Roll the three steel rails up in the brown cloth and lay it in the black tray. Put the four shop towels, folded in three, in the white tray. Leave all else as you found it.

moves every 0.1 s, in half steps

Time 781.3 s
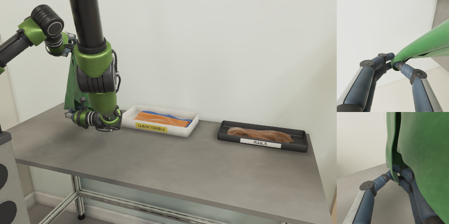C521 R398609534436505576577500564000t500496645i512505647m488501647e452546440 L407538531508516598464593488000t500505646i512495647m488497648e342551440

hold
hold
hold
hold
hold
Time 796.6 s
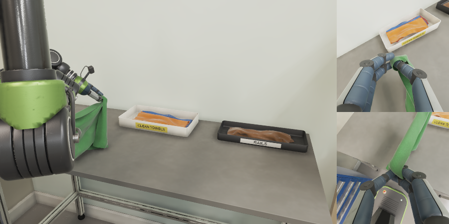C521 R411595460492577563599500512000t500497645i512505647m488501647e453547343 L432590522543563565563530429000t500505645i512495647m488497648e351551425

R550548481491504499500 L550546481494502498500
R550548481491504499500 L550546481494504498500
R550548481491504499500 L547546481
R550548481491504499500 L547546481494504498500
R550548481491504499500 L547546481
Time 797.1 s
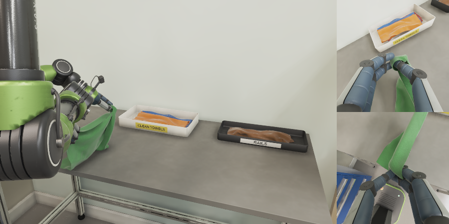C521 R420604457494581559600500510000t500497645i512505647m488501647e449546340 L442599519545565562562527426000t500505645i512495647m488497648e354550428

R550548481491504499500 L550546481494502498500
R550548481491504499500 L548548480494502498500
R548548480491504499500 L549546483494502498500
R547546481491502499500 L547546481494502501500
R547546481491502499500 L547544481494502501500
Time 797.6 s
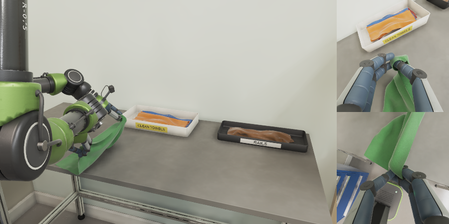C521 R430614453495584554600500508000t500497645i512505647m488501647e443546340 L451609516546567559561524425000t500505645i512495647m488497648e359548432

R547544481491504499500 L547544481496502499500
R547544481491504499500 L546542483496502499500
R547542481491504499500 L546540483496502499500
R547540481 L546538483496502499500
R547538481494502498500 L547536481496502499500
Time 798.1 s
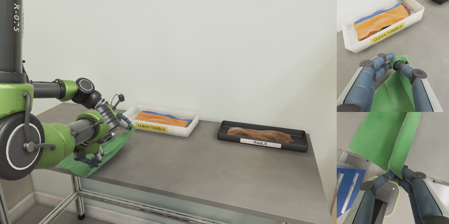C521 R439622450497587550600500506000t500497645i512505647m488501647e438547343 L461617513547568556560522423000t500504645i512495647m488497648e366546437

R548536480494502498500 L547534481496502499500
R547534481494502498500 L547532481496502499500
R546530483493504500500 L544530482496502499500
R543526484 L540526484
R537522485494502498500 L537520485496502499500
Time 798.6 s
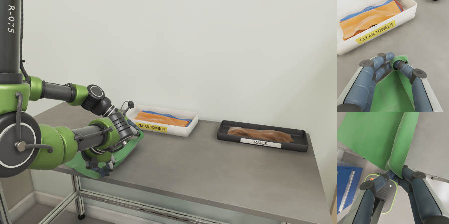C521 R448628447498588547600501504000t500497645i512505647m488501647e434548348 L469623510547569554560520422000t500504645i512495647m488497648e375541442

R535518485496502499500 L532518486
R531514487 L529514486
R527512489 L526512487
R522512489498500499500 L524508490
R521510490497500498500 L521508490
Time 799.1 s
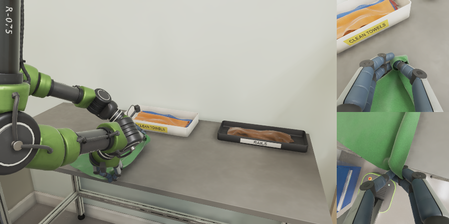C521 R454632445498589545600500504000t500497645i512505647m488501647e433549351 L476626508548570553559519422000t500504645i512495647m488497648e383536446

R518506491 L517504493
R517504493 L516502491497500501500
hold
R505500496500502500500
L498500496500500500500
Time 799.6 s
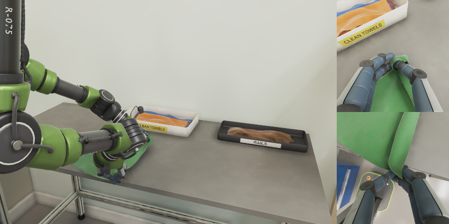C521 R457633444499590544600500503000t500497645i512505647m488501647e432549353 L478627507547571552559518421000t500504645i512495647m488497648e388531449

hold
hold
hold
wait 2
L497498501
R497498501
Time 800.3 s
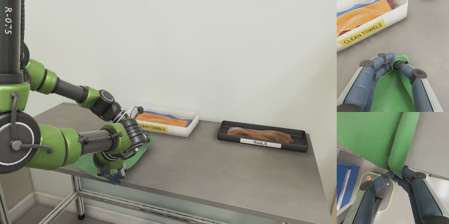C521 R457633444499590544600500503000t500497645i512505647m488501647e432549353 L478627507548571552559518421000t500504645i512495647m488497648e388531449

L497496501
hold
hold
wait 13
L497500498
L497504498t500487494i500511495m500512494
